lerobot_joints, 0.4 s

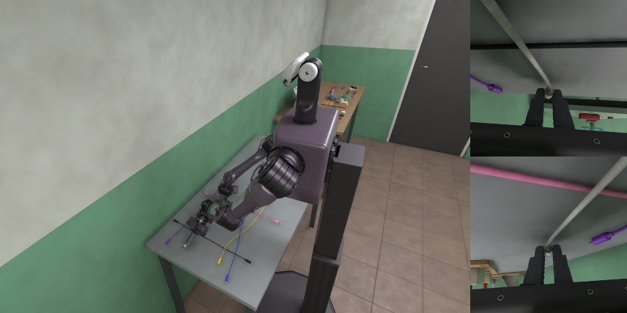R joints 38 17 -77 51 -33 -82 -17, 511 -271 24, 25 -74 -63, 95 30 3, 11. L joints 36 3 -77 39 9 -85 -56, 530 186 25, 26 74 -62, -95 32 -1, 11. Torso joints 910. Base. Camera -89 815 1095, 38 -74 -56, -90 -43 -4
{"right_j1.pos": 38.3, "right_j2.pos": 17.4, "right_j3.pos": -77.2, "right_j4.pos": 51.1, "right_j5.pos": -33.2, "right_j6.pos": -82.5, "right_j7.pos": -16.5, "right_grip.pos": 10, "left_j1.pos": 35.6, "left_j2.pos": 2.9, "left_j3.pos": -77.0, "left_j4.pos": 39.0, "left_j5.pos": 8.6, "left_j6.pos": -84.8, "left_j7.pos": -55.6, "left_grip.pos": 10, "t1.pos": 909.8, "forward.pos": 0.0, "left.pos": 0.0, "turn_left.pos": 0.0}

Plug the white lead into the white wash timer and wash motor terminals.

{"right_j1.pos": 33.6, "right_j2.pos": 23.6, "right_j3.pos": -65.6, "right_j4.pos": 63.0, "right_j5.pos": -33.4, "right_j6.pos": -83.1, "right_j7.pos": -9.9, "right_grip.pos": 5, "left_j1.pos": 32.1, "left_j2.pos": 10.6, "left_j3.pos": -69.3, "left_j4.pos": 54.4, "left_j5.pos": 13.8, "left_j6.pos": -86.5, "left_j7.pos": -51.6, "left_grip.pos": 5, "t1.pos": 909.9, "forward.pos": 0.0, "left.pos": -0.1, "turn_left.pos": 0.0}
